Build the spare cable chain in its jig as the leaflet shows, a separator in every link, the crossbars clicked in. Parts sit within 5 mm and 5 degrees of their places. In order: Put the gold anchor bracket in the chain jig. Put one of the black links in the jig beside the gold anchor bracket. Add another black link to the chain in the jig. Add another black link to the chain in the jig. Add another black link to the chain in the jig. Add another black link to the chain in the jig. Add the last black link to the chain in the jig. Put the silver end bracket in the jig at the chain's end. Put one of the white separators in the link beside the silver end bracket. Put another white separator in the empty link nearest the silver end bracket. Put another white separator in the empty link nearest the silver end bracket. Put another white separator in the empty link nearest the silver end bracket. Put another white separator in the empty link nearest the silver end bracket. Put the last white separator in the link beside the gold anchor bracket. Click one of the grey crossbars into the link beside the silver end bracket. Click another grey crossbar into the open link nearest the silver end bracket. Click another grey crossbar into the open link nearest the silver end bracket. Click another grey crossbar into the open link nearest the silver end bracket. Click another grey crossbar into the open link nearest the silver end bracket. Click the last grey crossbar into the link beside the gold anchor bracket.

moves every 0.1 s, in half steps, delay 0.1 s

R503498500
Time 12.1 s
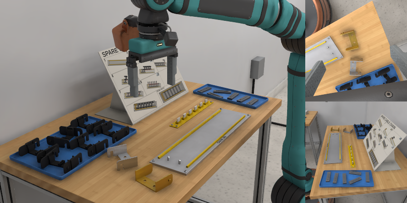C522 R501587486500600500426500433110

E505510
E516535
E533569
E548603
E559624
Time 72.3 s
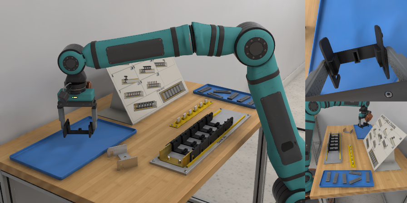C522 R439645556499600500400499503093

R636496549500418498500
R636496551500418498500
R637496550500416500500
R638496551500416500500
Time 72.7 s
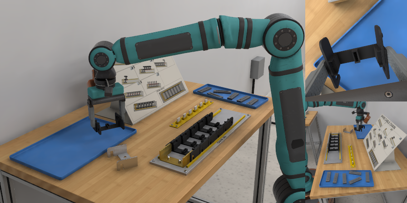C522 R465645566500600500413500450093

R635496549500416500500
R636496551501416498500
R636496549501416499500
R638496550500416500500
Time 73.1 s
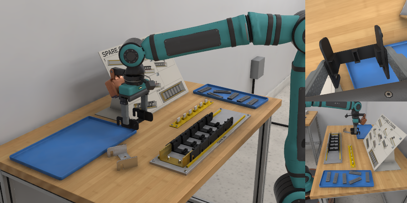C522 R488645574500600500448500415093

R636496548500418500500
R636498549500418500500
R635498550502416500500
R637498550502416500500
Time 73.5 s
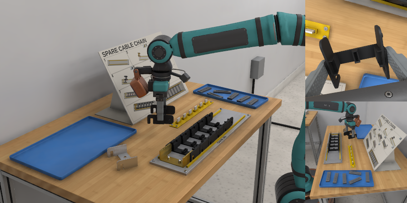C522 R510645583500600500494500400093

R636496551502416500500
R636496551500416498500
R636498550501416498500
R636498548501420498500
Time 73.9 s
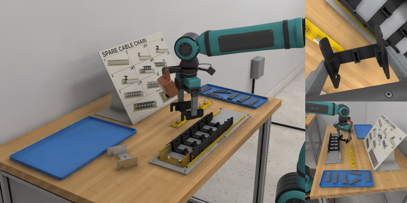C522 R533645592499600500543500410093

R636498548501424498500
R632500547501436498500
R624504546501450499500
R594510536501470499500
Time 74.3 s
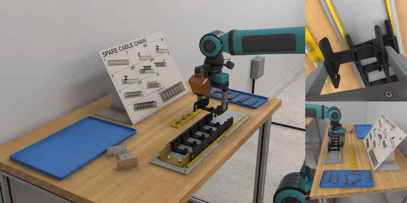C522 R553645599499600499575500433093

R564516524502484499500
R531512513
R513506505
hold
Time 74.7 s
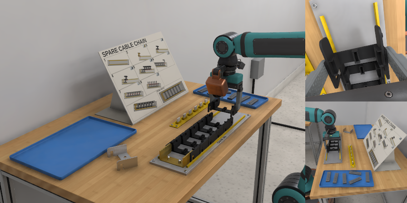C522 R567648604500600500583500445093

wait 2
R499500498
R499506498502502499500
R499518498
R500530500
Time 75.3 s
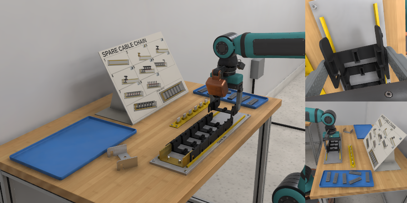C522 R567648604500600500583500444093

R502538499
R502542499
R502536499
R500530500
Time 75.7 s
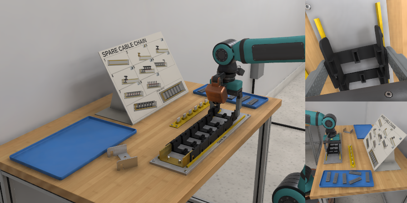C522 R567655604500600500583500444093

hold
hold
hold
R500504500500500500510
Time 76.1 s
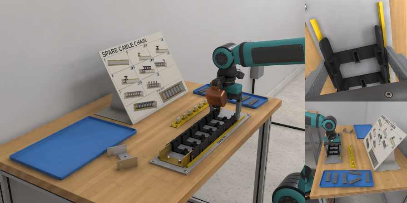C522 R567658604500600500583500444093

R500504500500500500508
hold
hold
R502496499
R502486499
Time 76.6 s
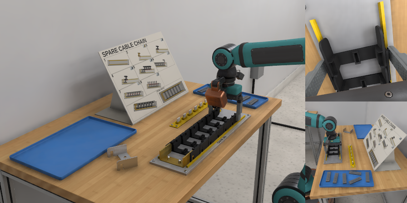C522 R567659604501600500583500444101

R502472499
R501456497
R497444495
R473444477500502500500
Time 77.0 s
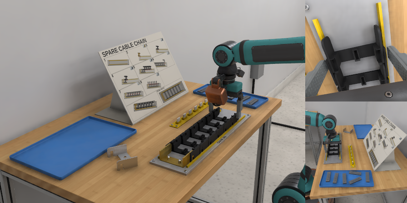C522 R567655604500600500583500444101

R444450456500506500500
R416470434500510500500
R402484422498514501500
R395496416498518501500
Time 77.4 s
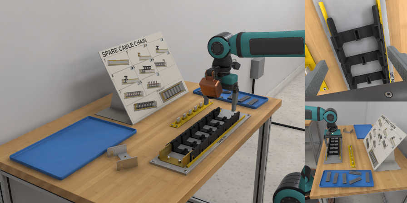C522 R559646598501600501581500442101

R392498413498520501500
R390500413498522501500
R391500414498520501500
R393500414499520501500
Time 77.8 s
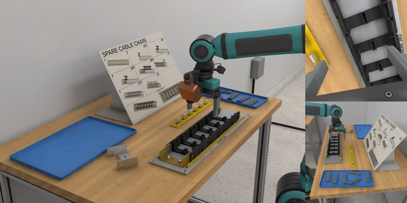C522 R541646584501600501574500433101

R393500414499520501500
R392500413499522501500
R392500413499522501500
R393500412499520502500
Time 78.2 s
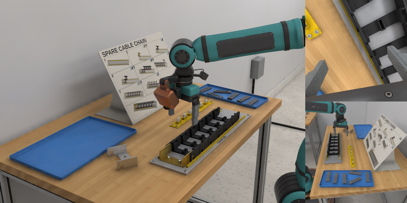C522 R523646570501600501566500425101

R393500413499520502500
R393500413499520502500
R392500414499522502500
R393500415499522502500
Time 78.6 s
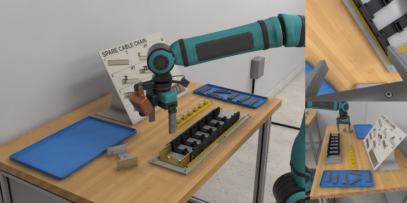C522 R505646555501600501556500417101

R394502416499520502500
R398508417499518502500
R407518424499514502500
R432528445499510502500
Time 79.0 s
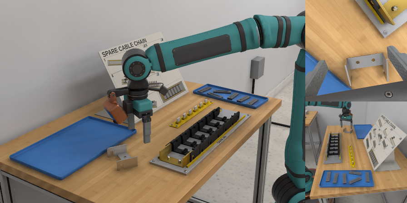C522 R487647541501600501546500411101

R459530466
R483522485
hold
hold
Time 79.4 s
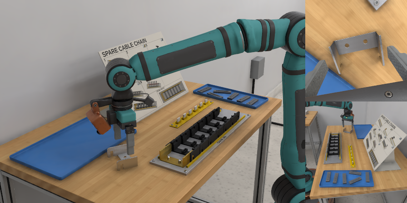C522 R477651534500600501542500409101

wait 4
R504496502
hold
hold
R504498500
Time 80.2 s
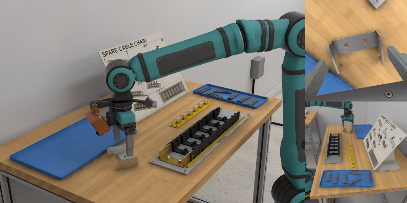C522 R477652534500600500542500409101

hold
hold
R503510499
R503522499
R503536499
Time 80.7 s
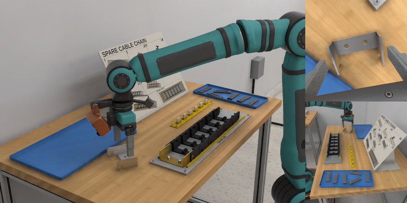C522 R477653534500600500542500409101

R503540499
R503532499
R503518499
hold
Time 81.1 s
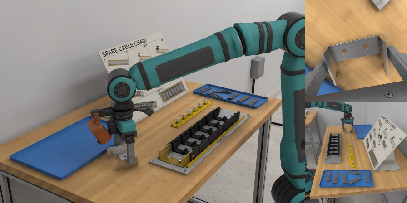C522 R477659533500600500542500409101

hold
R503498499500500500482
hold
hold
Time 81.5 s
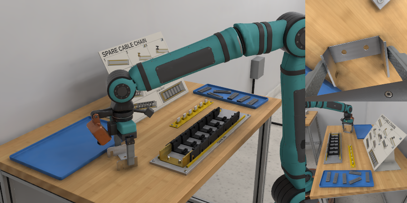C522 R477660533500600500542500409093

hold
R502496501
R502484501
R505466503
R518440513499498502500
R536424528499496502500
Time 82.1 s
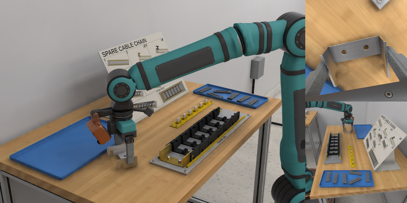C522 R477658533500600500542500409094

R564426552500490500500
R586444570500488500500
R603466584500484500500
R610482588500482500500
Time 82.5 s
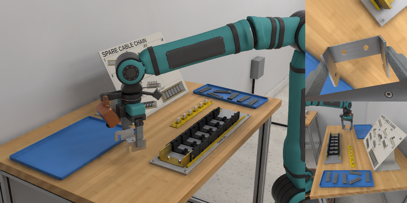C522 R484648539500600500545500411094

R612490591501482498500
R612496591501482498500
R612496593501482498500
R612498592502480501500
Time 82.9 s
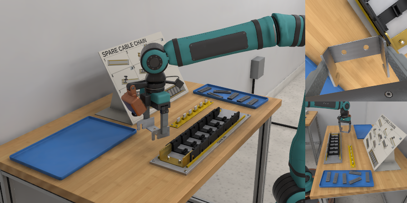C522 R504645556500600499555500416094

R611496592503480500500
R612498591503480500500
R612498591501482498500
R612498591501482498500
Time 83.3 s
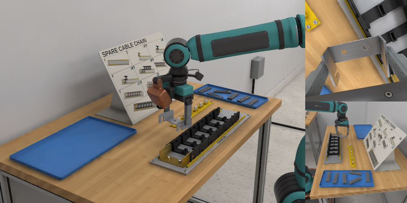C522 R522645571500600500564500423094

R612496591501482499500
R609496591503482500500
R609498591501482499500
R610498592501482499500
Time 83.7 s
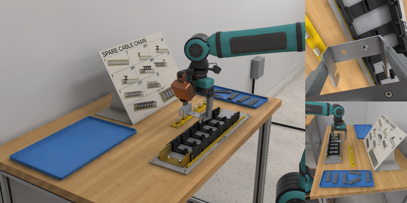C522 R541645587500600499572500431094

R609498590501482499500
R608498589502482499500
R606500586503484497500
R602504583503486498500
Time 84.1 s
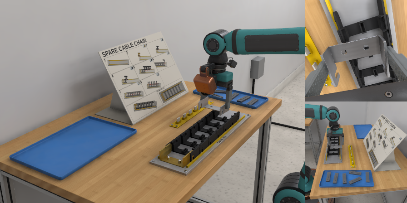C522 R559645602499600499579500439094

R580512565
R554516545
R528516524
hold
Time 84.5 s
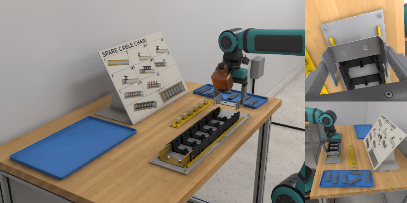C522 R573646613499600499583500444094

hold
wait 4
R499498498
hold
hold
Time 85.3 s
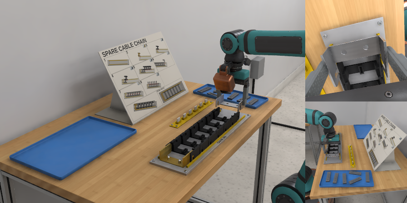C522 R575648615500600500583500444094

hold
R500500500
R500506500
R500516500
R500528500
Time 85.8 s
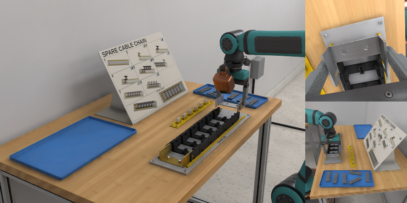C522 R575649616500600500583500444094

R502538499
R502542499
R502536499
R502528499
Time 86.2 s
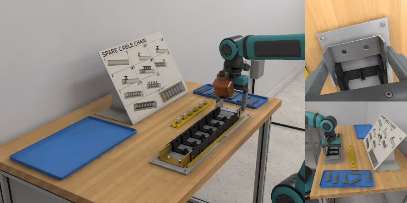C522 R575655616500600500583500444094

hold
R501506497
hold
hold
R500504500500500500510
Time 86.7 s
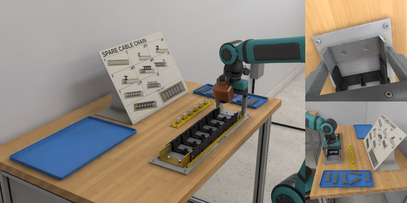C522 R575658615500600500583500444094

R500504500500500500507
hold
hold
R502490499
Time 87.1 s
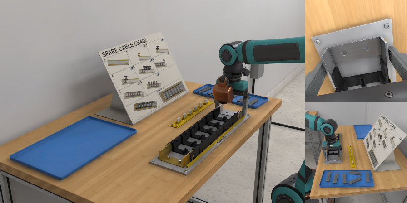C522 R575659616500600500583500444101

R502480499
R502464499
R500450500
R490444514
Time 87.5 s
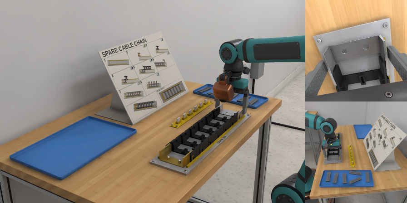C522 R575656615500600500583500444101

R475446541
R457460572
R445476593
R438492605500500500460
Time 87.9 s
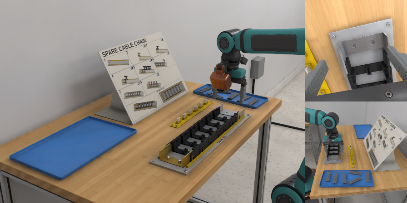C522 R571647621500600500583500444101

R437502607500500500460
R440514604500500500460
R444532593501500502460
R459544571501500502461
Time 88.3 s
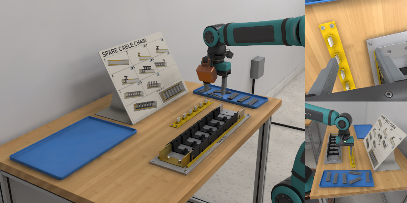C522 R561647639500600499583499444055

R475548541
R490536517
hold
R500506500
